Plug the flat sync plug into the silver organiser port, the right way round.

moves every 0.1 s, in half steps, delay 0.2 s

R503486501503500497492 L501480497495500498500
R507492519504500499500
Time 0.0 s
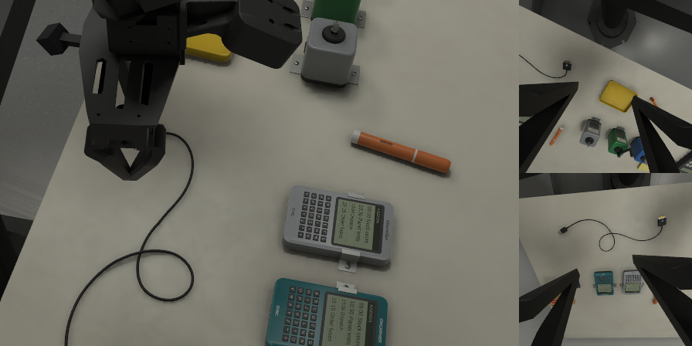C555 R486612334499600499504501600066 L479622410499600502505498600066

R515502543503500503500
R522520581505500509500
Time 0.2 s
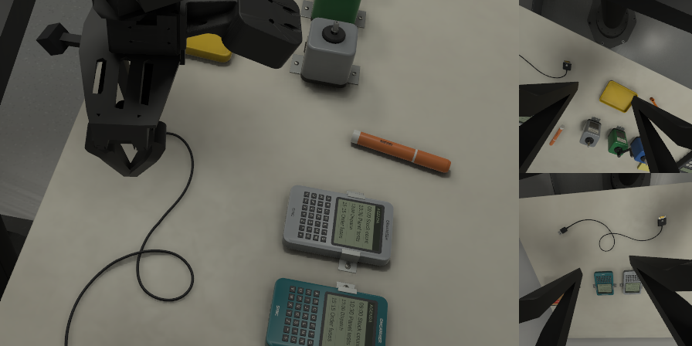C555 R486612334499600499504501600058 L479622410499600502505498600066

R522540619505498515500
R518558642506496517500
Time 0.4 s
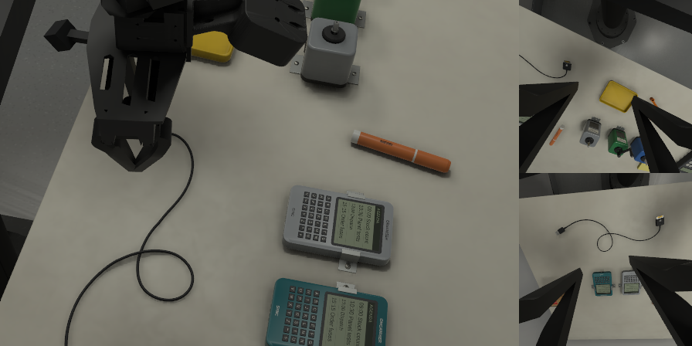C555 R487614338496600500504500600058 L479622410499600502505498600066

R510572651505494520500
R502586645503494522500
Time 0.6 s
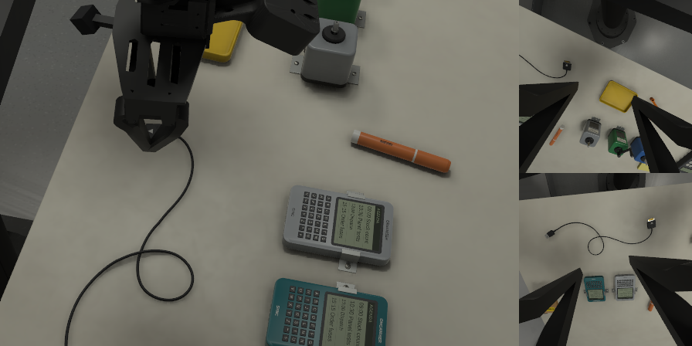C555 R489619349491600501504500600058 L479622410499600502505498600066

R495596637504496524500
R489602620502496525500
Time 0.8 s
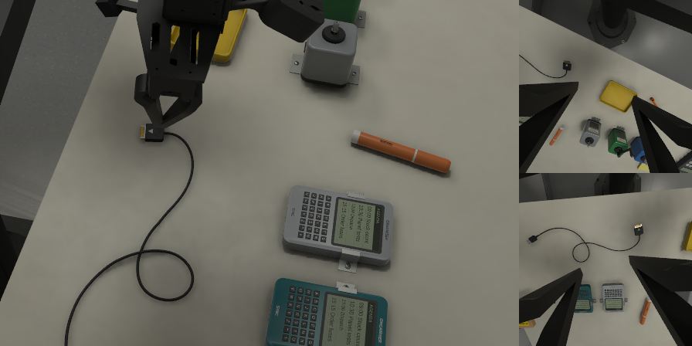C555 R489626360485599501502500600058 L479622410499600502505498600066

R485604598502496523500
R486596575503496520500
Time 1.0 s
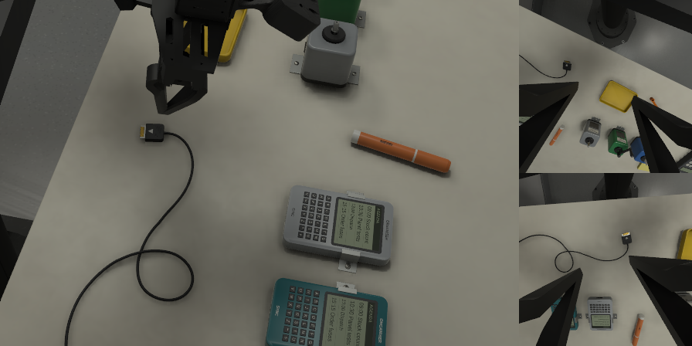C555 R489636370477597500502500600058 L479622410499600502505498600066

R489584553504498518500
R495562534505500513500
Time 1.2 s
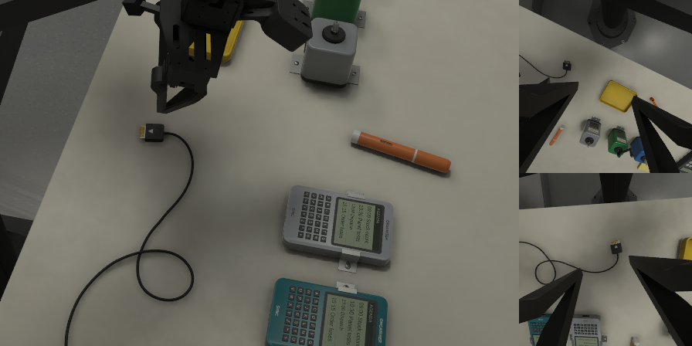C555 R487645377471596499500501600058 L479622410499600502505498600066

R501540516504500511500
R505518509
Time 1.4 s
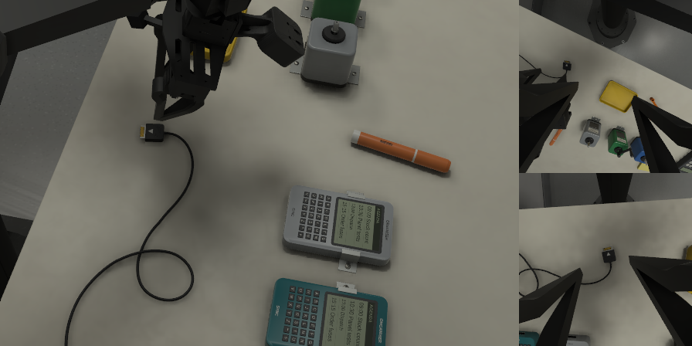C555 R486652379466594499500501600058 L479622410499600502505498600066

hold
hold
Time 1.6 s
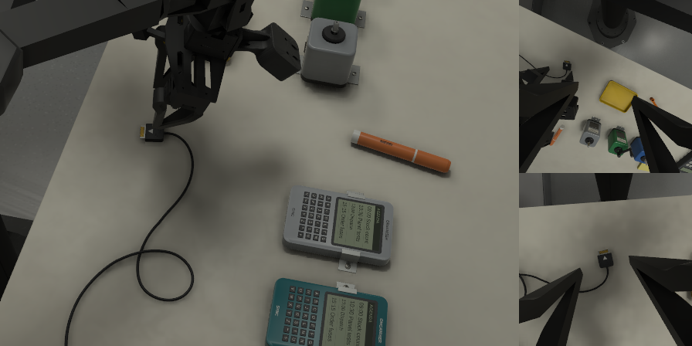C555 R485656380463593499500501600058 L479622410499600502505498600066

hold
R506486506
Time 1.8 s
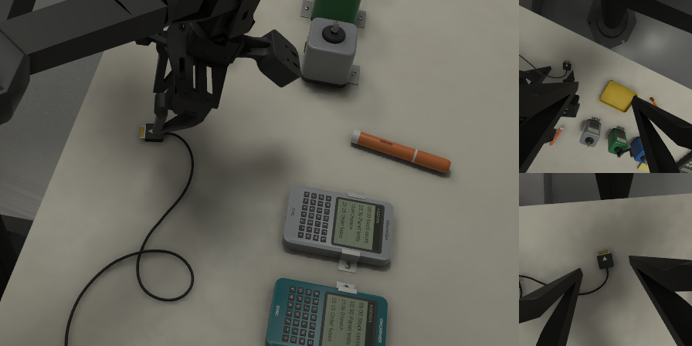C555 R486657380462593499500501600058 L479622410499600502505498600066

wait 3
R506490506504502499478
R505498507503506501500
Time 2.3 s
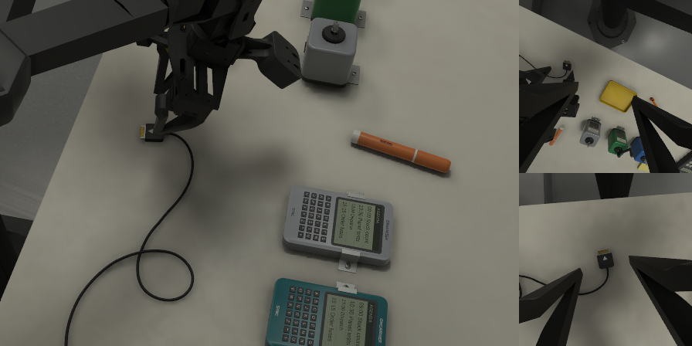C555 R486657380462593499500501600058 L479622410499600502505498600066

R504508505501508504500
R506516504502508506500
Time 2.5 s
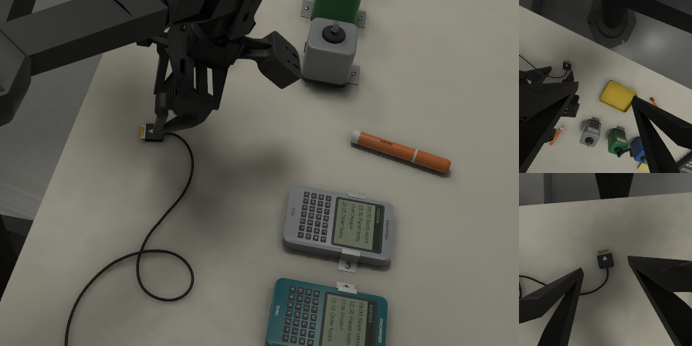C555 R485657380462592499500501600036 L479622410499600502505498600066

R508520504
R510520505505502502500
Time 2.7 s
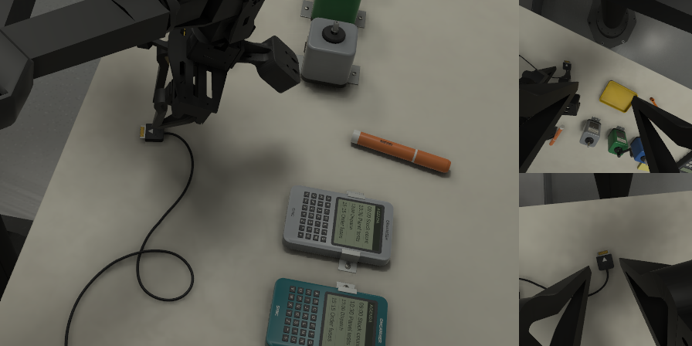C555 R485659380460592500502501600036 L479622410499600502505498600066

R511514509
R512506511
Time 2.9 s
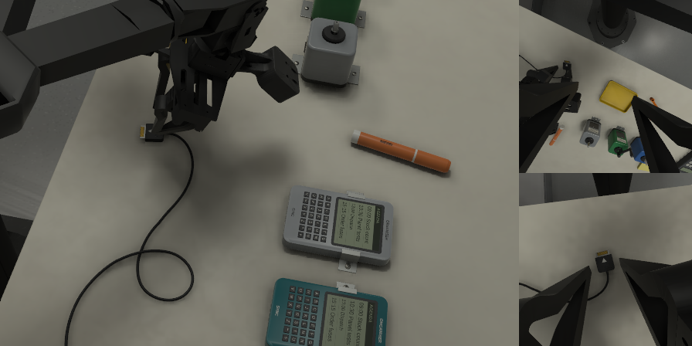C555 R485662379458591500503502600036 L479622410499600502505498600066

R510498509
hold
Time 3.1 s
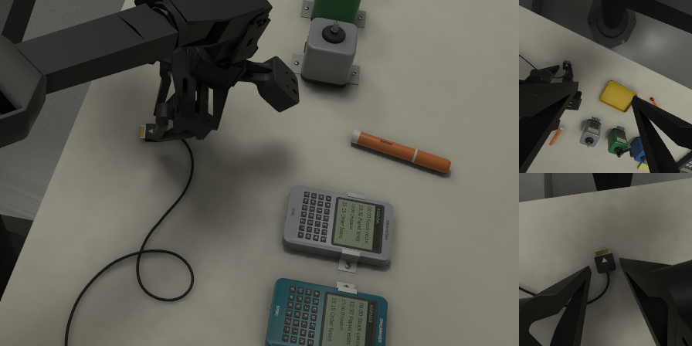C555 R485664379457591500503502600036 L479622410499600502505498600066

hold
hold
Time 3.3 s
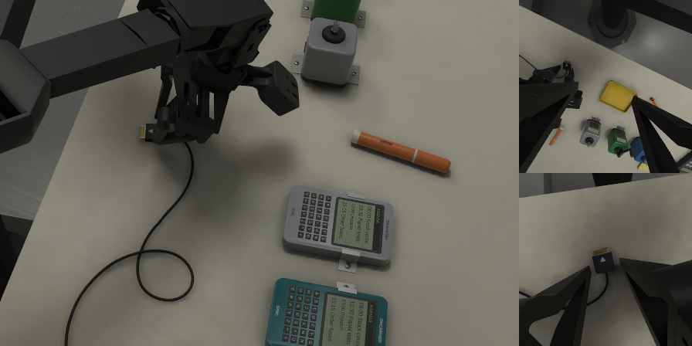C555 R486665380458591500503501600036 L479622410499600502505498600066

R507484508
R507480508
hold
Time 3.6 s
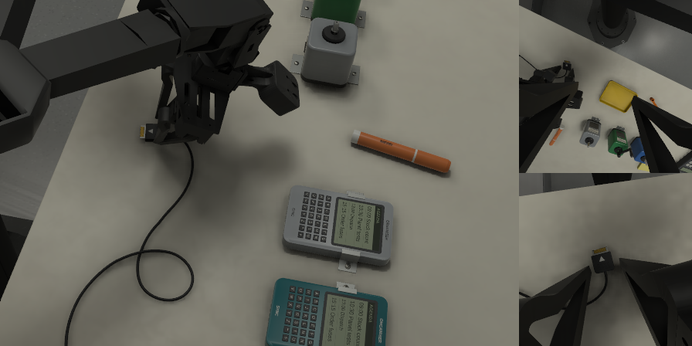C555 R486665380458591500503501600036 L479622410499600502505498600066

R506480506
hold
hold
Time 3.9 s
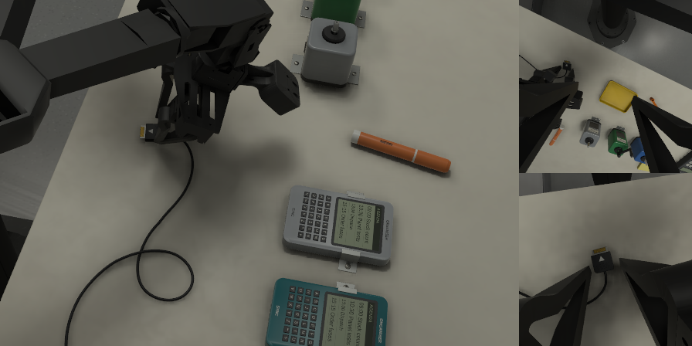C555 R486665380458591500503501600036 L479622410499600502505498600066

R506482506503500497464
hold
hold
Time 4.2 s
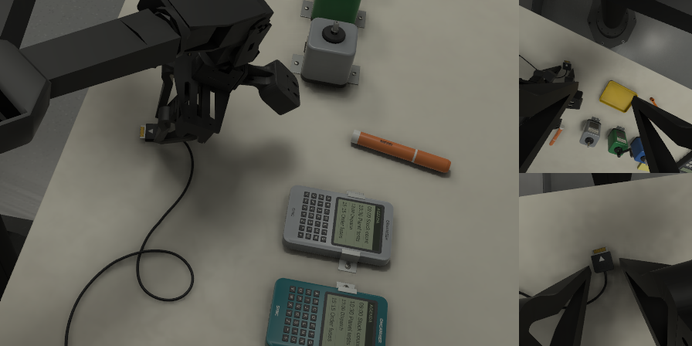C555 R486665380458591500503501600033 L479622410499600502505498600066

hold
hold
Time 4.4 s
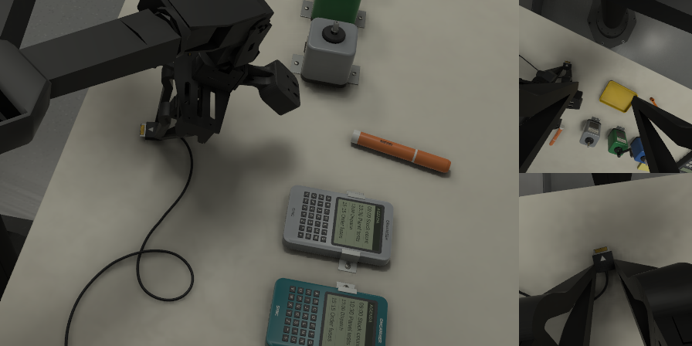C555 R486665380458591500503501600023 L479622410499600502505498600066

hold
R513458502508482487500
R520436497513462476500
R530422488522428465500
R538414482528400459500
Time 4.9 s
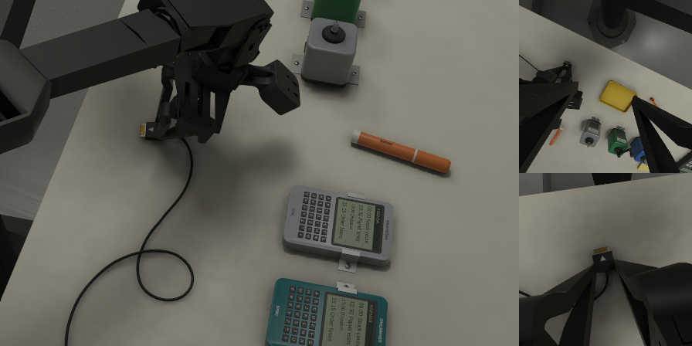C555 R486665379459591499499501600023 L479622410499600502505498600066

R544426474527380457500
R546438467522372459500
